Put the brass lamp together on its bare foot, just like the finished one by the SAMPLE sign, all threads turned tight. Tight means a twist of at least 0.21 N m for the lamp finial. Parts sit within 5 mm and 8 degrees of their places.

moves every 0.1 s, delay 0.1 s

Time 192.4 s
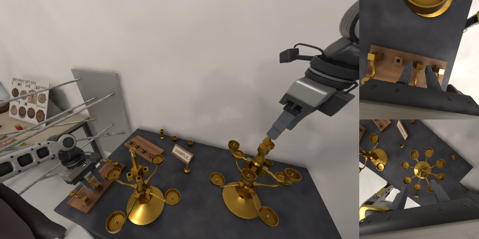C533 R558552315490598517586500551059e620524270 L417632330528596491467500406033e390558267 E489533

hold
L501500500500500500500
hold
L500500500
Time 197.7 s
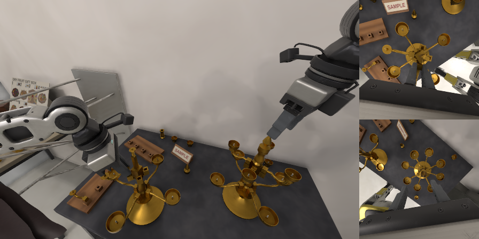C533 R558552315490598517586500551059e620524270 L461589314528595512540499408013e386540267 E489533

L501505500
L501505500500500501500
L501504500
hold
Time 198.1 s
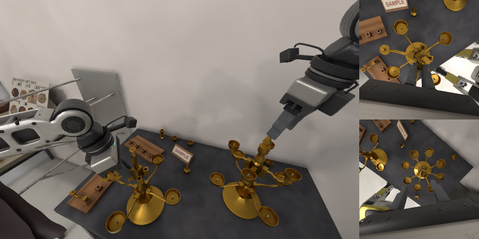C533 R558552315490598517586500551059e620524270 L461591314526596511539500408013e387541268 E489533

hold
L500501500500500500511
hold
hold
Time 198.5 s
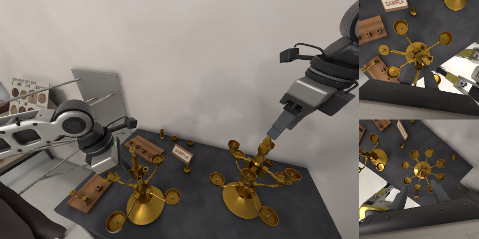C533 R558552315490598517586500551059e620524270 L461591314526596511539500408024e387541268 E489533

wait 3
L492484502
L483470504500502500509
L472473513500507500500
L463488522500511500500
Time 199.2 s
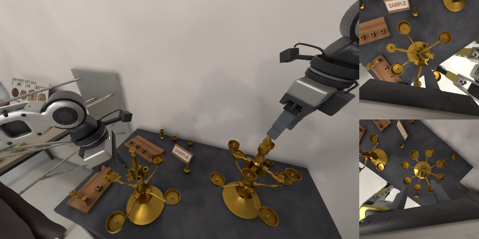C533 R557552315490598517586500551059e620524270 L457585315526596511538500408033e385539267 E489533

L461508526500515500500e497502496
L464525525500517500500
L466535521500519500500
L466539514500520500500
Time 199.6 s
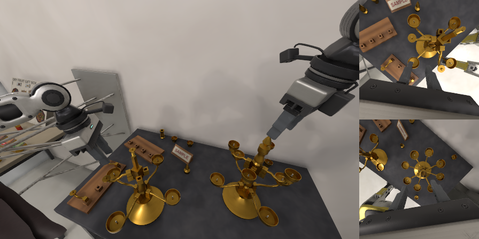C533 R558552315490598517586500551059e620524270 L440588327528596504515499401033e384542265 E489533

L466540503501520500500
L465540493501519500500
L466538483501518500500
L469534478500516500500
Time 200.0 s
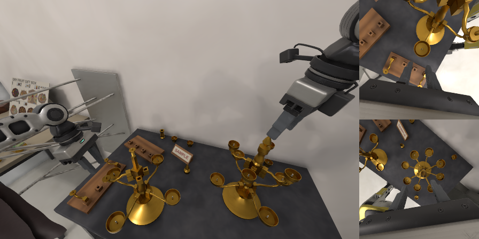C533 R558552315490598517586500551059e620524269 L424606327529596495485500401033e382549261 E489533

L474529479500512500500e491506484
L479526482501509500500e492504485
L485522487500505501500
L490517492500502501500
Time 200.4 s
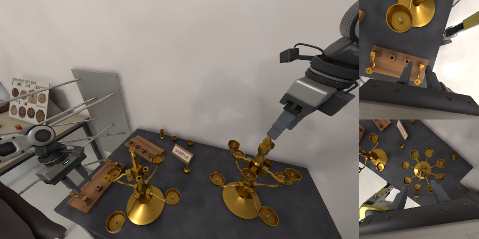C533 R558552315490598517586500551059e620524270 L414618318528596491468500405033e379551255 E489533

L495510496500501500500
hold
hold
hold
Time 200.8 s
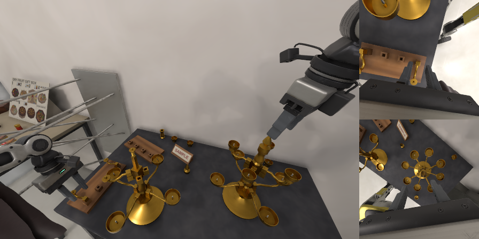C533 R558552315490598517586500551059e620524270 L412622317528596491467500406033e379552254 E489533

hold
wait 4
L501508501
L501516501
L500520500
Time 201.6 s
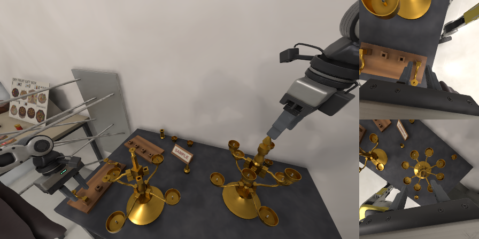C533 R557552315490598517586500551059e620524270 L412624317528596491467500405033e379553255 E489533

L500518500
L500514500
L500510500
L500505501
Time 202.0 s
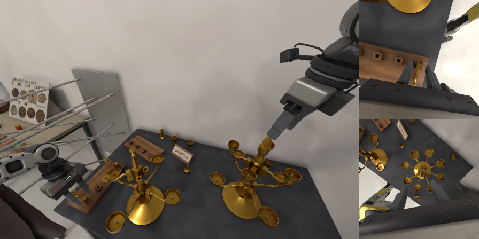C533 R558552315490598517586500551059e620524270 L412631317528596490467500405033e381556256 E489533

L500502500
L500501500
L500501500500500501487
hold
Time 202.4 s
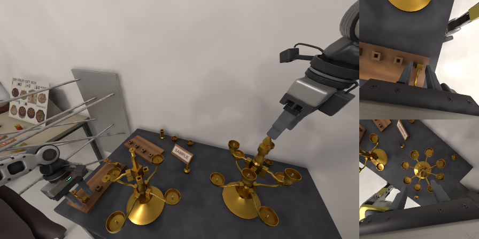C533 R558552315490598517586500551059e620524270 L412632317528596491467500405032e381557256 E489533

hold
hold
L500499500500500499480
hold
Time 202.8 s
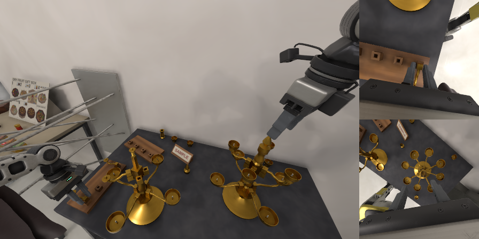C533 R558552315490598517586500551059e620524270 L412632317527596491467500406013e381557256 E489533

L500500500500500500500
hold
L500499500
L500497500
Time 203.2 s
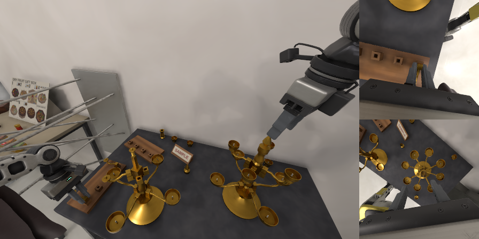C533 R558552315490598517586500551059e620524270 L412632317527596491467500406013e381557256 E489533

L500493500
L500488500
L500485500
L500483500
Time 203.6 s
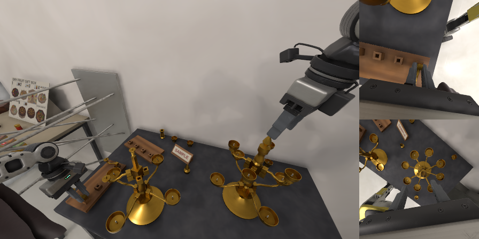C533 R558552315490598517586500551059e620524269 L412629317527596490467500406013e381556255 E489533

L500483501
L500489501
L500494501
hold
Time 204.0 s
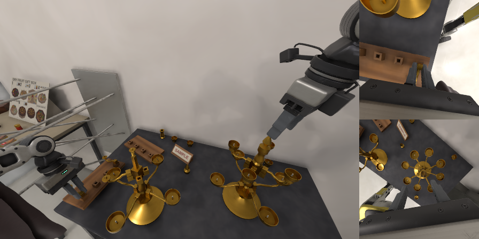C533 R558552315490598517586500551059e620524270 L412624317527596490467499406013e380553255 E489533

hold
hold
L500500500
L500502500502500500500
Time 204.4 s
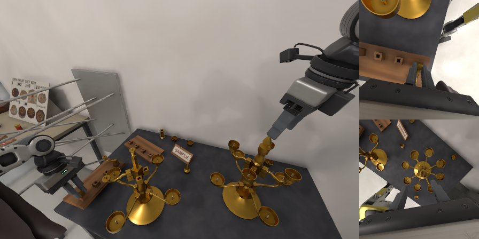C533 R558552315490598517586500551059e620524269 L412623317527596490467499406013e380553255 E489533

L500504500e499498500
L500504500
L500504501502500501500
L501505500
